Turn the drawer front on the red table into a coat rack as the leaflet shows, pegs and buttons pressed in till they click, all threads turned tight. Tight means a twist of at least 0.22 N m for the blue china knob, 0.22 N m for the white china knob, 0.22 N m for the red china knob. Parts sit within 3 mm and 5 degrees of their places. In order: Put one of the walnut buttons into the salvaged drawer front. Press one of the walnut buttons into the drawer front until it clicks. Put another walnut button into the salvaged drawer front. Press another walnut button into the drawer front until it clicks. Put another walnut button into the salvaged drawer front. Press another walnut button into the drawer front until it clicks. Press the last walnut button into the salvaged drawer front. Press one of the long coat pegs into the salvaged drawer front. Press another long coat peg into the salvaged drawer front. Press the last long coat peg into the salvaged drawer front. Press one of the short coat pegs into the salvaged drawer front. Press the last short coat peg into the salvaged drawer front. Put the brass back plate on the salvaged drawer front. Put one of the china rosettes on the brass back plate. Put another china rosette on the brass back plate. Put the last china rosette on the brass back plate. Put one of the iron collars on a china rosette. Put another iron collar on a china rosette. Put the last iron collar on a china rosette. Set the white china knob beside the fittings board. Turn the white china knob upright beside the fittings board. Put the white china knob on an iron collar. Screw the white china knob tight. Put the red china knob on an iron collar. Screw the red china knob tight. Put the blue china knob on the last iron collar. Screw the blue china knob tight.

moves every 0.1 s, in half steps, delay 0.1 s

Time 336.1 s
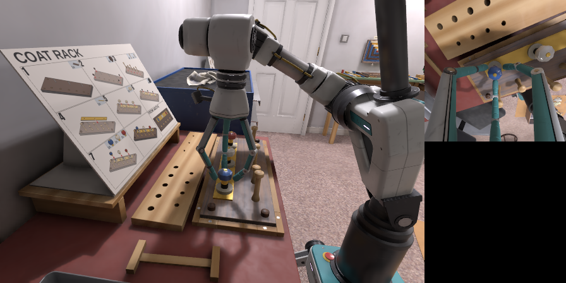C525 R508571364500600499573501568042t500473699i524514700m476514700e526500451

R502498496501366502500
R502498496501366502500
R503500498501366502500
R501498497501366502500
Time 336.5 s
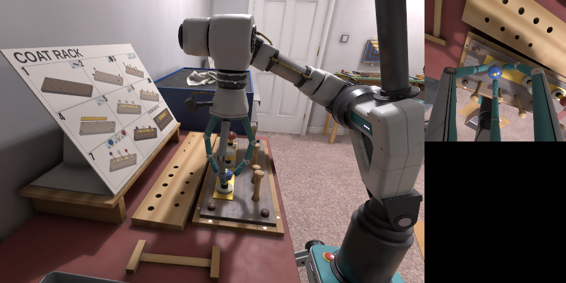C525 R508571363500600499510501600042t500473699i524514700m476514700e524503451

R502498499501366502500
R503498498500366500500e487532498
R502498499500366500500
R502498499500366500500
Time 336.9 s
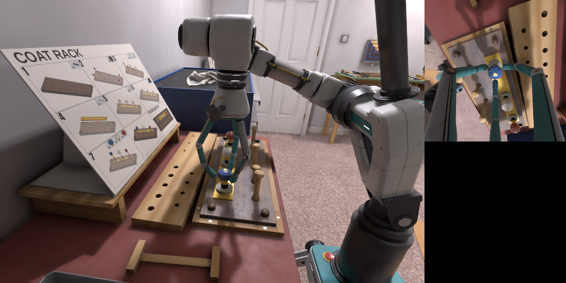C525 R508571363500600499426501567042t500473699i524514700m476514700e521510451

R501498497501366502500
R501498497501364502500e492522495
R501498497501364502500
R502498499501374502500t500502501i497498500m503498500
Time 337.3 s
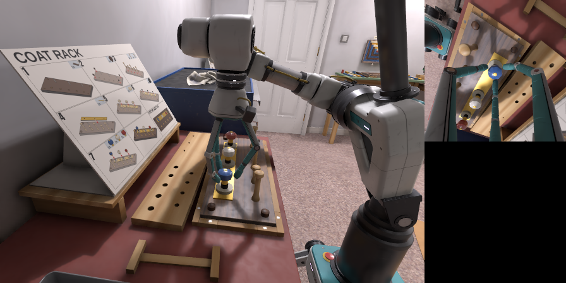C525 R508571363500600499400500490042t500473699i524514700m476514700e520514451

R503500498500414500500t500504501i495497500m505497500
Rt500505500
R502498499502492499500t500506500i495497500m505497500
R502498499503510501500t500506500i500499500m505497500
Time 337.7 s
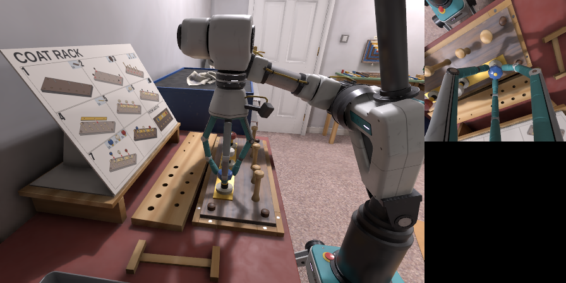C525 R508571363500600499411500455033t500477700i520512700m481511700e519517450

R502498499501550502500t500502499i497498499m502499499
R501498497500592500500t500508497i488493496m509494496
R501498497500622500500t500514495i480490493m515490494
R501498497500632500500e508478505
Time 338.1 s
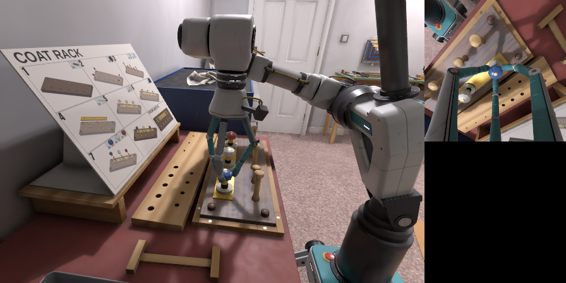C525 R508571364500600500400500499029t500479699i520510700m483510699e520515450

R501498497500634500500m515491495
R502498499500634500500t500515495i480491493m518490494
R502498499500634500500t500517494i477489491m520488492
R500498500500634500500t500518494i477489491m521488492e511472507
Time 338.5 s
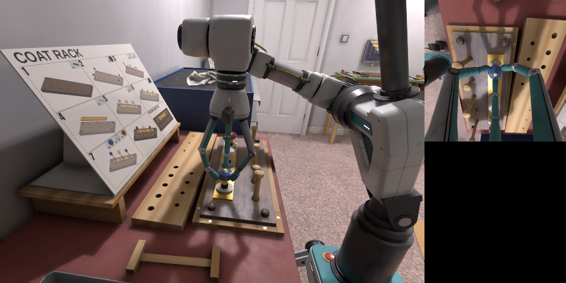C525 R509571363500600500431500572028t500479699i519510699m483510699e521510451

R500498500500634500500i476488491m521487492
R500496500500634500500i476489491
R500496500500634500500
R500496500500634500500
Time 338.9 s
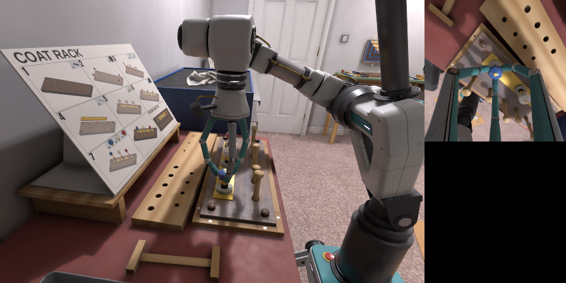C525 R509571363500600500506500600028t500479699i518511699m483510699e523505451

R500496500500634500500
R500498500500634500500e516468504
R501498502500634500500
R501496502500634500500
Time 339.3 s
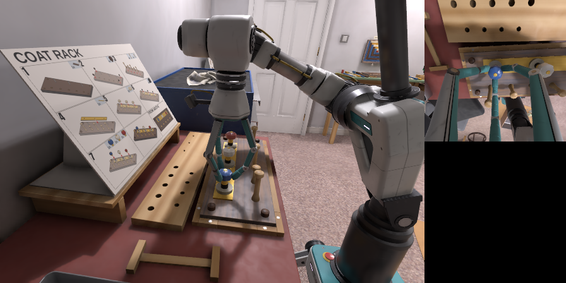C525 R508571363500600499578500563028t500480699i518511699m482510699e526499451

R501498502500634500500i478487491m523488491
R501498502500634500500
R503498501502634499500e523460491
R503496501502636499500
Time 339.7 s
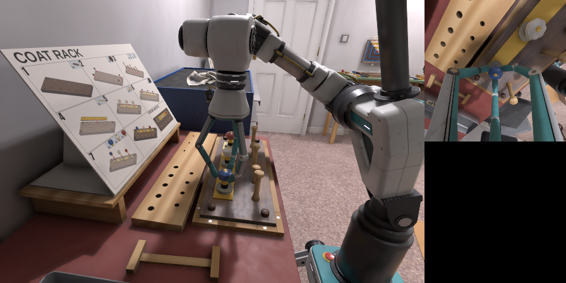C525 R508571363500600499599500486028t500480699i518511699m482510699e530493451

R503496501502636499500
R503496501500634500500
R503496501500634500500
R503496501500626500500
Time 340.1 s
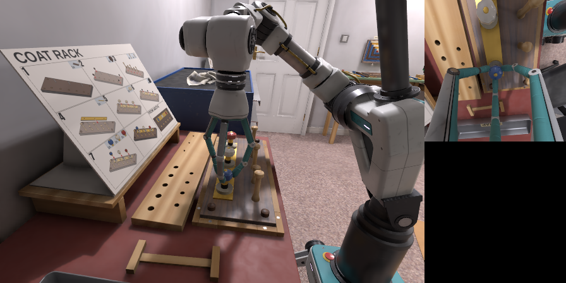C525 R508571363500600499556499417028t500480699i518511699m482510699e535485448

R503498501500588500500
R503496501500544500500t500514496i481489493m520489492
Rt500515495i478488492m522487491
Rt500516495i476487491m523486491
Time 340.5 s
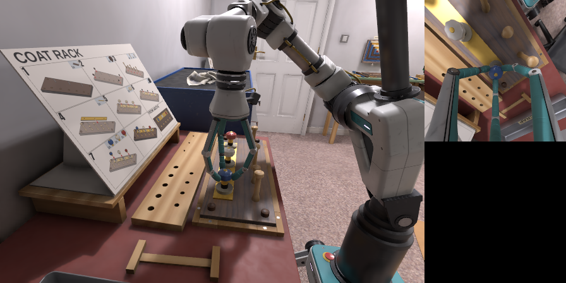C525 R508571363500600499521499402028t500480699i519511699m483511699e537482447

hold
Rt500512497i482490494m517490494
R503496498502498499500t500504499i494496498m506497498
R503498498502496499500t500499500i501500500m500501500
R503498498500494500500t500499500i501500500m499501500
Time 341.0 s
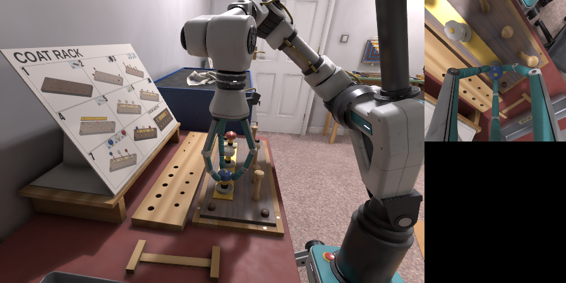C525 R508571363500600500521500402030t500480699i519512699m482511700e537482447

R503498498500486500500t500498500i502501500m499501500
R502498499500450500500t500498500i502501500m499501500
R501498497501410502500t500496500i503502500m498502500
R501500497501380502500t500497500i502501500m498502500e472540512
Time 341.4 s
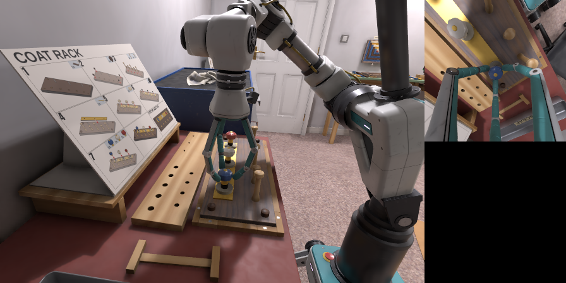C525 R508571364500600499539499408035t500477699i521513700m479513700e535484448

R502498499501370502500
R502498499500368500500t500499500i501500500m498500500
R501498497500366500500t500499500
R501498497501366502500e475542508
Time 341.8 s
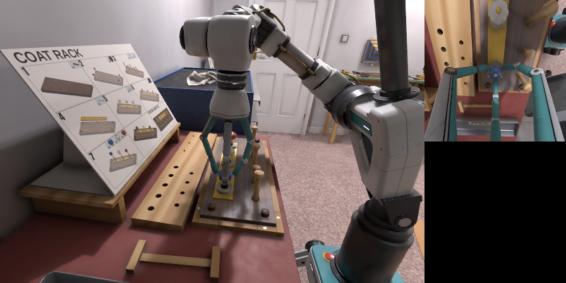C525 R508571364500600499589500454040t500475699i523514700m477514700e531490450

R502498496501366502500t500499501
R503498498501368502500
R503498498500366500500t500499500
R502498499501366502500e481538504
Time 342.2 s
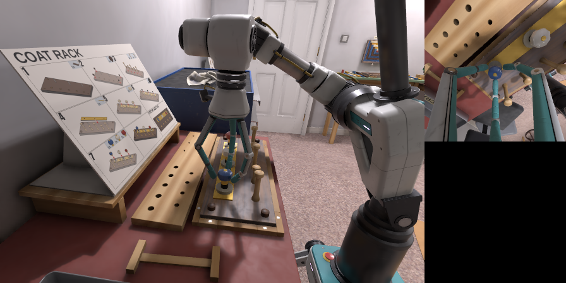C525 R508571363500600499590500543042t500473700i523514700m477514700e526499451

R502498499501366502500
R502498496501368502500
R502500496500368500500e484536500
R501500497500366500500
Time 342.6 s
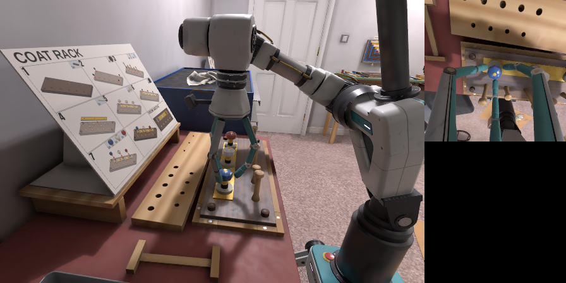C525 R508571363500600499530501595042t500473699i523514700m477514700e524505451

R502498499501366502500
R502496499501366502500
R502498499501366502500e489528497
R501498497500366500500
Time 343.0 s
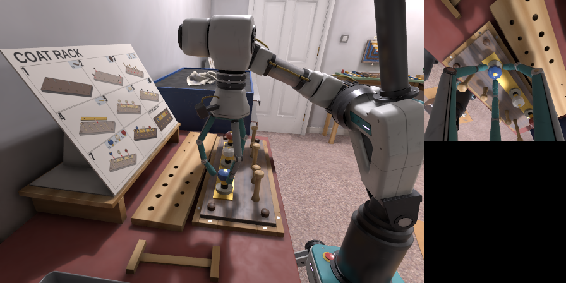C525 R508571363500600500450500587042t500473699i523514700m477514700e521510451

R501500497500366500500
R502498496500368500500
R502500499501368502500
R502498499501366502500e494522501
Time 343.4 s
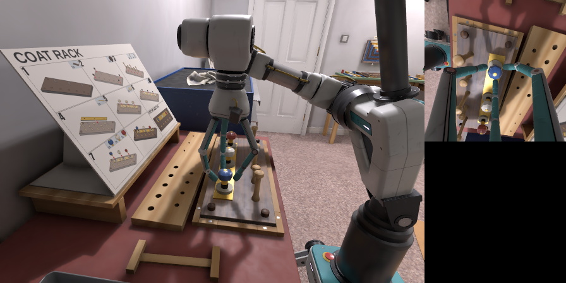C525 R508571363500600499405500532042t500473699i523514700m477514700e520513451

R502498499501374502500t500502500i497498500m503498500
R502498496500414500500t500505500i496497500m505497500
Ri496497500
R502498499502492499500t500504500i496497500m505497500
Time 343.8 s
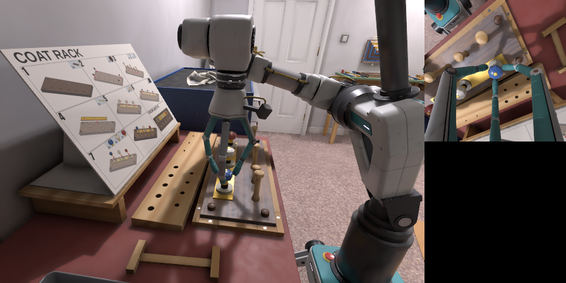C525 R508571363500600499410500457035t500476699i521512700m480512700e519517450

Rt500505500i500499500m505497500
R502498499501504502500t500503499i494497498m505497498
Rt500511496i483490494m515491494
Rt500515495i477487492m520488492
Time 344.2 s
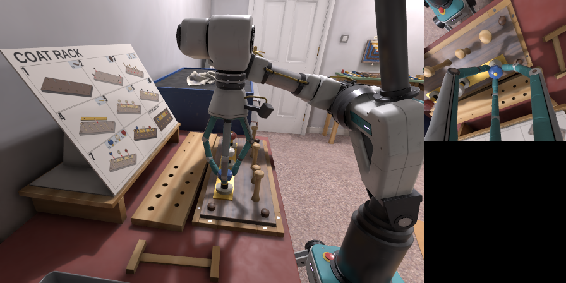C525 R508571363500600500410500457031t500478699i520512700m482511700e519517450

Ri479488492
hold
R503498498500508500500m518489493
R503498498500544500500
R503498498500584500500
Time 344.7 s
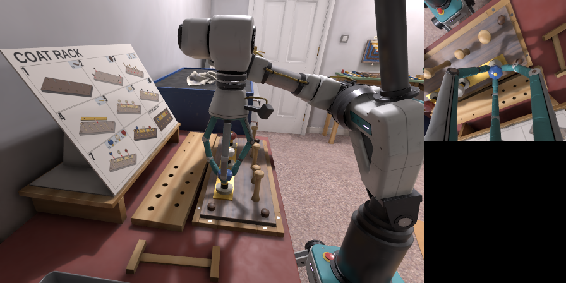C525 R508571363500600499407499464029t500479699i519512699m483511699e519516450

R503498498499614498500
R502498499499624498500e507480508
R501498497499626498500
R501498497500626500500
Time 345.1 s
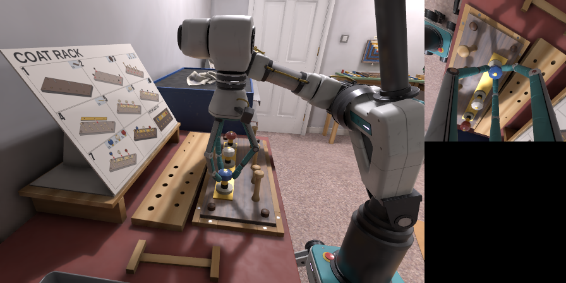C525 R508571364500600499406500535029t500479699i519511699m483510699e520513451

R501498497500626500500
R501498497500626500500t500515495i480487492m520488492
R501496497500626500500t500518494i477485491m522487491
R499496498500626500500t500514496i481487493m518489493e511472503
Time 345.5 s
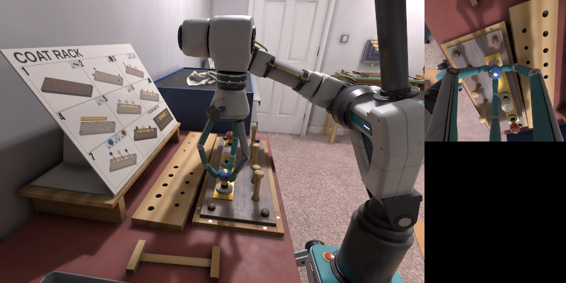C525 R508571363500600500458500591029t500479699i518511699m483510699e522509451

R499498498500628500500t500517495i479486492m521488492
R499498498500628500500t500519494i476484490m524486490
R500498500500626500500t500521493i474483489m527485488
R500496500500626500500
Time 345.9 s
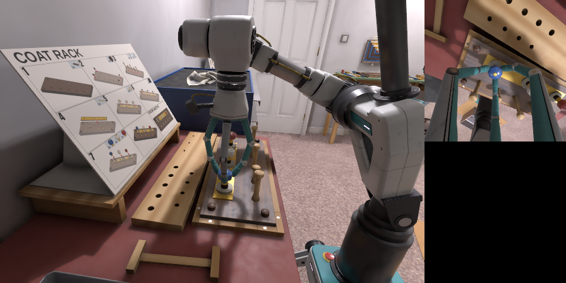C525 R509571363500600500534500594029t500479699i518511699m483510699e524504451

R500496500500626500500e513470499
R500496500500628500500
R498498501500628500500
R498498501500626500500
